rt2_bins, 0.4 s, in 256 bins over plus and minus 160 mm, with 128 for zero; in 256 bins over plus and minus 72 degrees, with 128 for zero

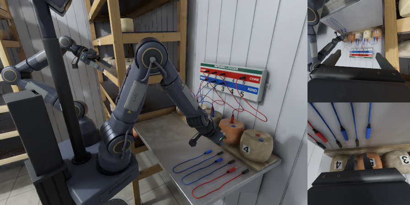R 437 -471 947, 62 -23 -75, 35 94 0, 26. L 230 103 1292, 52 -63 -58, 77 64 0, 110. Base. Camera -213 -681 1404, 67 65 -36, 68 -73 -5

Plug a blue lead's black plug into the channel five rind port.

0 127 127 120 128 129 128 196 128 128 128 128 128 128 0 128 128 128
